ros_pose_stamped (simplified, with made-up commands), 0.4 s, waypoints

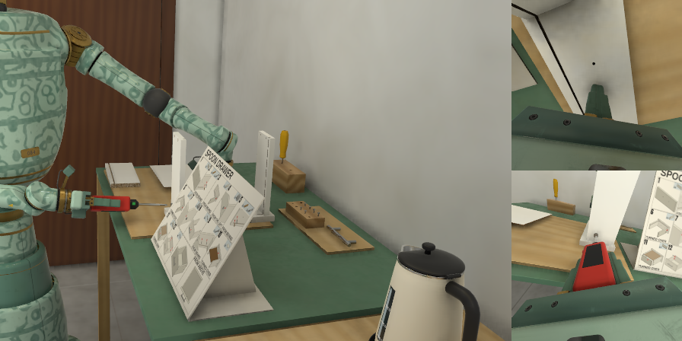R 359 111 66, 62 77 -14, 74 -52 43, 42. L 557 346 39, -1 0 -100, -38 92 0, 0. Base. Camera 1474 -1002 644, -49 83 -28, 85 52 7
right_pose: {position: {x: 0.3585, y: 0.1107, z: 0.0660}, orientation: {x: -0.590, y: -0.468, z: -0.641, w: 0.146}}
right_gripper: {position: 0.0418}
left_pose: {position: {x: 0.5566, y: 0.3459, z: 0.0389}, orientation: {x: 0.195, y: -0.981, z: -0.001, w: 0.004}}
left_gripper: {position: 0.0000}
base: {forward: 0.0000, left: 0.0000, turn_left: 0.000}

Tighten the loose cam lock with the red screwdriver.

right_pose: {position: {x: 0.3609, y: 0.1145, z: 0.0660}, orientation: {x: -0.590, y: -0.468, z: -0.641, w: 0.146}}
right_gripper: {position: 0.0319}
left_pose: {position: {x: 0.5566, y: 0.3459, z: 0.0249}, orientation: {x: 0.194, y: -0.981, z: -0.002, w: 0.005}}
base: {forward: 0.0000, left: 0.0000, turn_left: -0.001}
